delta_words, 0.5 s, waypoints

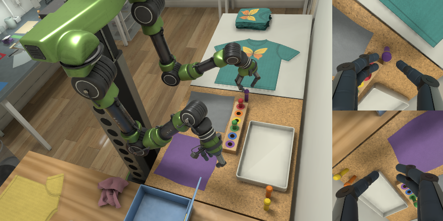R -4 912 536, 0 100 1, -62 -1 79, 34, tips 0 -26 145, 12 25 147, -12 25 147. L 212 986 982, 0 100 0, 99 0 14, 34, tips 0 26 145, 12 -25 147, -12 -25 147. Camera 1096, -15 73 66, 98 20 0

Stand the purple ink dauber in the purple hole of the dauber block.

R right 0 open 1t500501500i500500500m500500500 L left 1 down 53 away 1 tipaway 0 close 10t500495500i500506500m500505500
